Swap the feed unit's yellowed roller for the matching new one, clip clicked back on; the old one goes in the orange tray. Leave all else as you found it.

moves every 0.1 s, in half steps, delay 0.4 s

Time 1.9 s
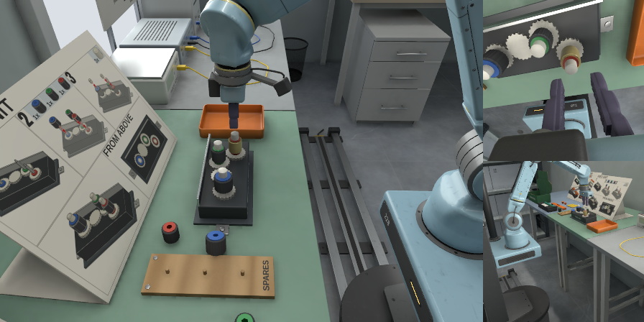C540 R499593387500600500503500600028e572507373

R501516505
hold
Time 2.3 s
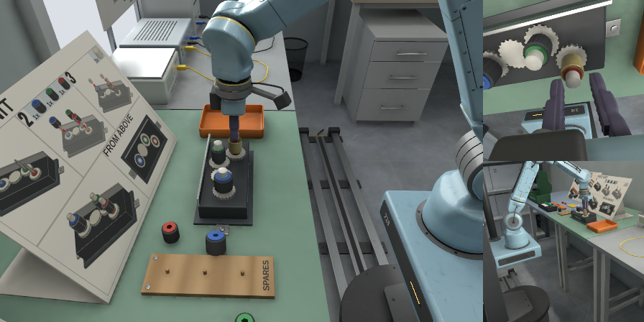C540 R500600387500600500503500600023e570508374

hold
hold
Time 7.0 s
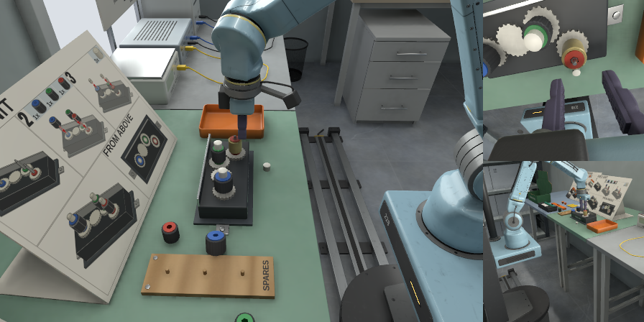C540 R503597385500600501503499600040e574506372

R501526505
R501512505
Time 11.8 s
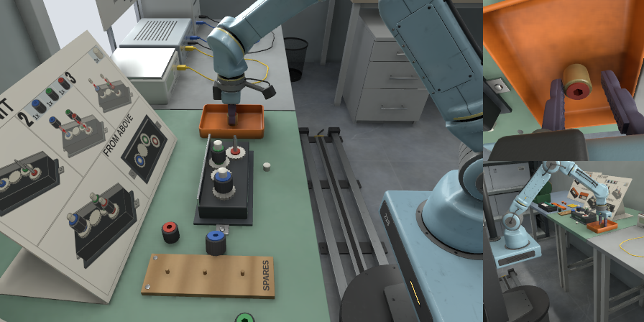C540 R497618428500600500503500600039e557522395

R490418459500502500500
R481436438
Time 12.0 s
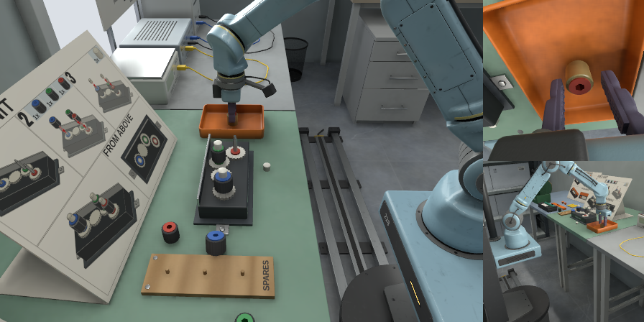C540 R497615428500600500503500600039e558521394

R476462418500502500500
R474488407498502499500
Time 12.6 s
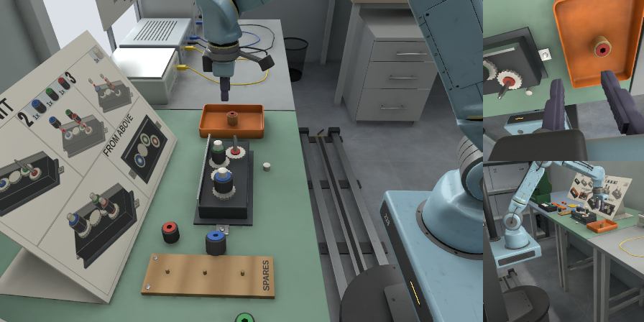C540 R493594414500600501504499600039e564514385

R471522404
R471522404498502499500
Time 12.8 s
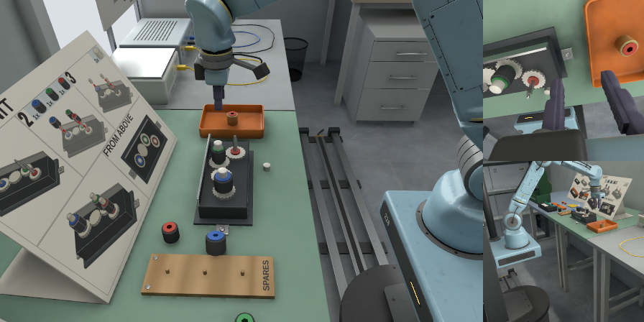C540 R490595404500600500505500600039e563513380

R473522405497504501500
R474524403
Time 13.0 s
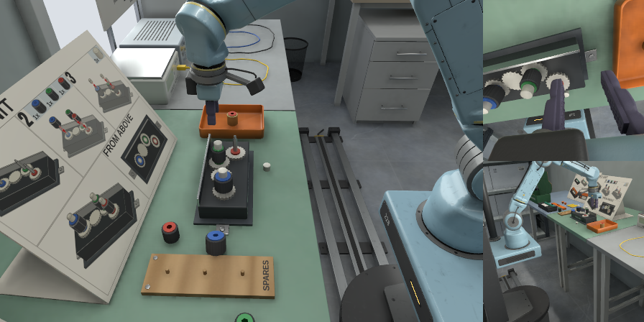C540 R487597393500600500506500600039e561514376

R472522402500502500500
R471522404500502500500
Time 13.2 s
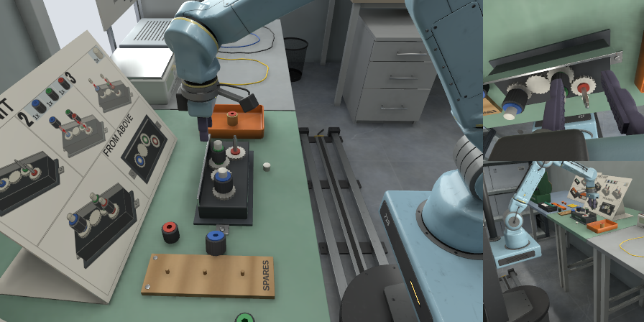C540 R484599382500600501507499600039e559515372

R473522405500504500500
R474522410
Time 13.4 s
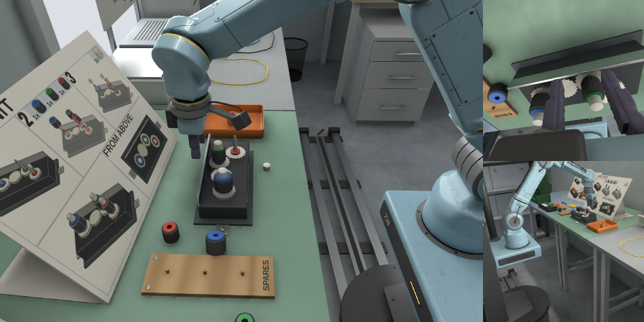C540 R481602372500600500508500600039e556517367

R480518425
R485512447500502500500
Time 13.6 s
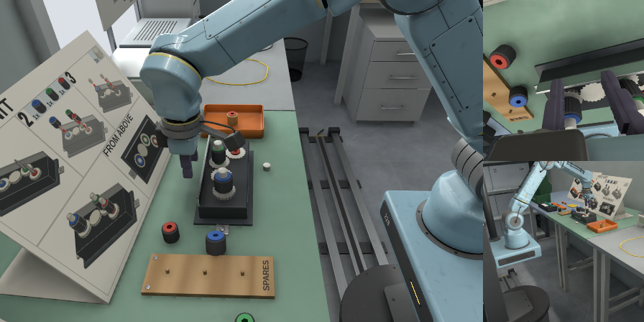C540 R478604361500600500509500600039e553519363

R492506470
R496502488
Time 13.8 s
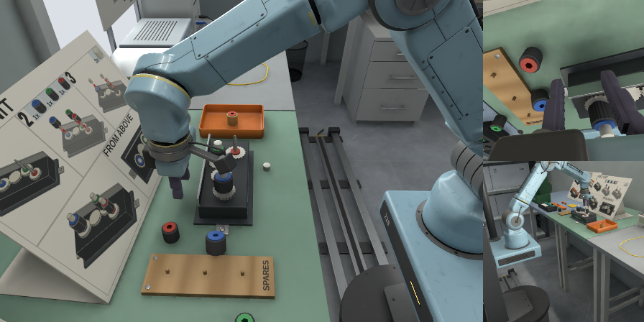C540 R475607350500600500511500599039e550522357

hold
hold
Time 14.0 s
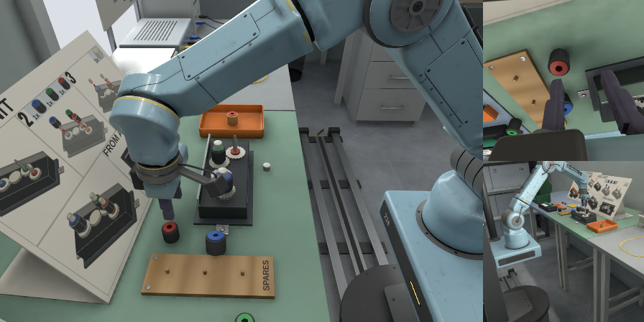C540 R473609341500600500511500599039e547525353

hold
R500514500
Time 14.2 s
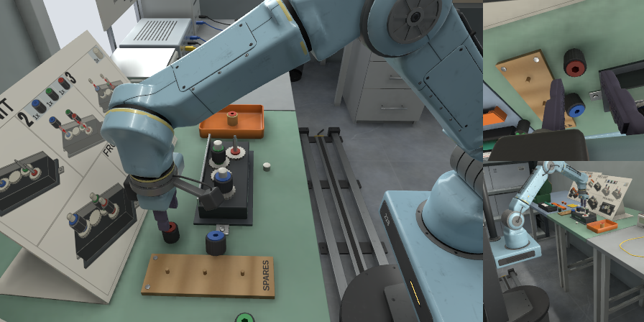C540 R472610338500600500512500599039e546526351

R499528502
R499538502
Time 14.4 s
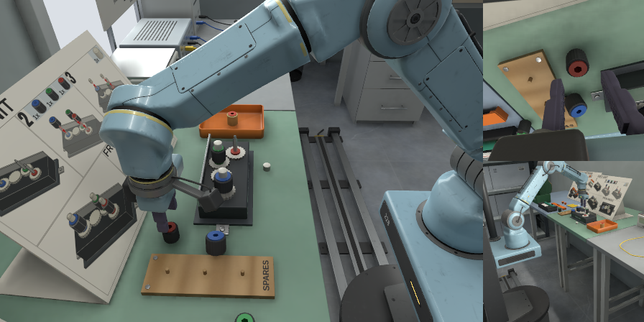C540 R472610338500600500512500599039e546527351

R501538503499500502495
R501528503
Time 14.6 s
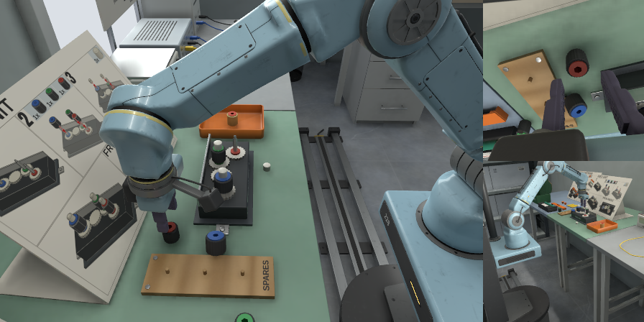C540 R472610338500600500512500599039e546527351

R500516504500500500500
R500508504
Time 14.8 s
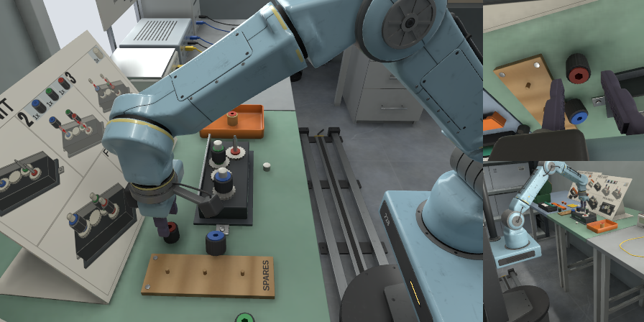C540 R472614338500600500512500599039e545528351

R501502503
hold
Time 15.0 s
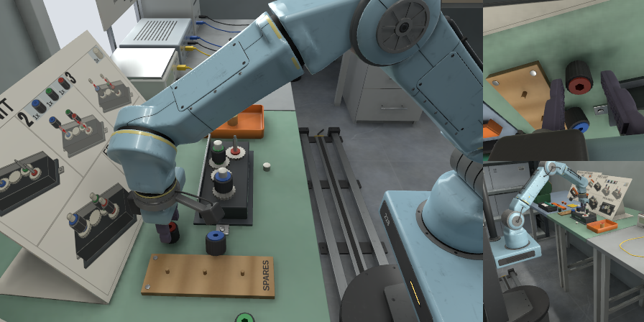C540 R472618338499600500512500599036e544529351

R500500500500500500466
R500500500
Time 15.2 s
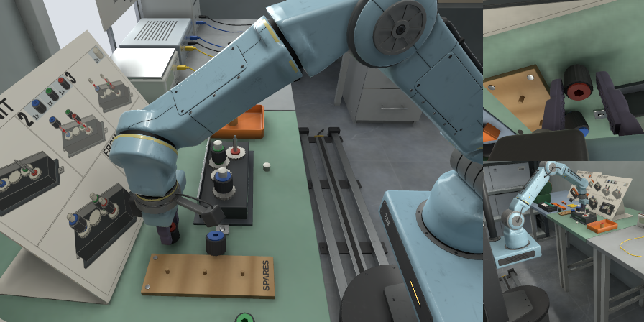C540 R472619338500600500512500599034e543529351

hold
hold
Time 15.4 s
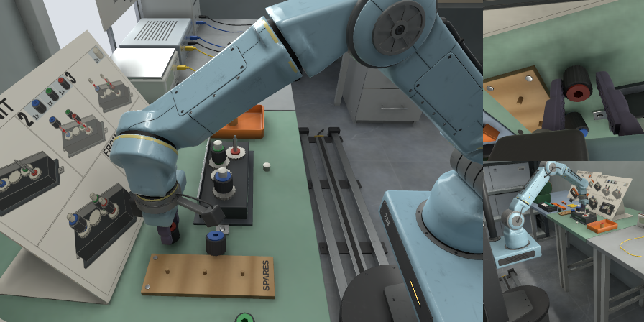C540 R472619339500600500512500599034e543530351

hold
hold
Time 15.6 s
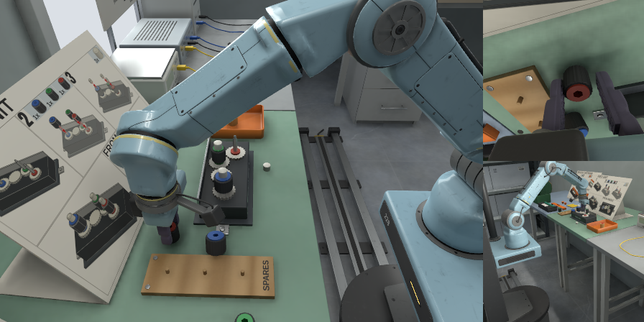C540 R472619339500600500512500599031e543530351

hold
hold
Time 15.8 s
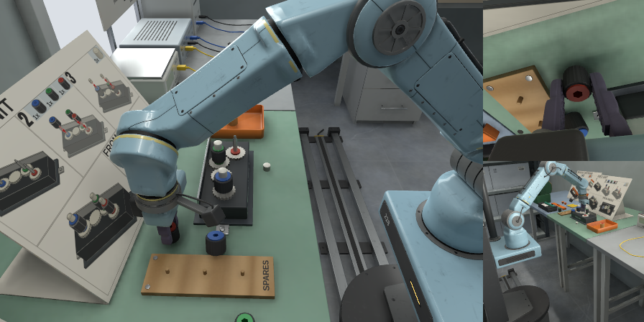C540 R472619339500600500512500599027e543530351

R500492500
R500484500
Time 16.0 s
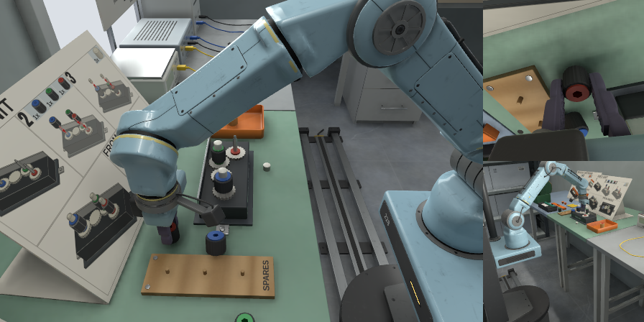C540 R472619339500600500512500599027e543530351

R500466500
R501448503
R508430514
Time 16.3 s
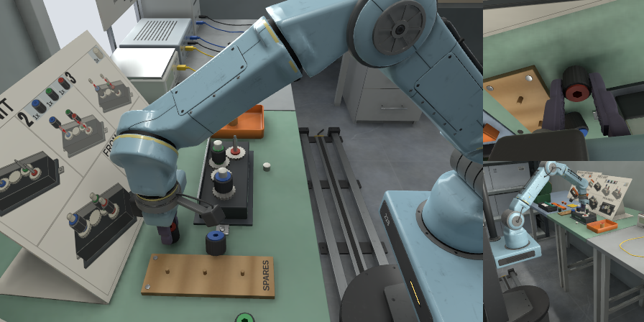C540 R472619339500600500512500599027e543529351

R518422529500498500500
R530432548500496500500
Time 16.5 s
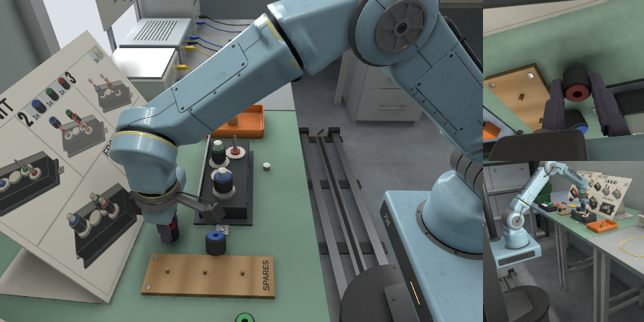C540 R472617339500600500512500599027e544529351

R540450566500496500500
R547468577500496500500
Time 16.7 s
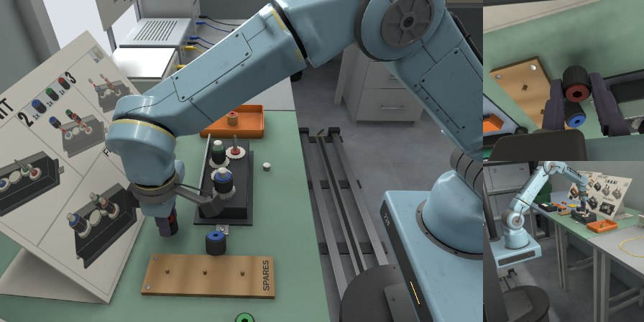C540 R472612339499600500512500599027e546527351

R549476583501494498500
R549480583501494498500
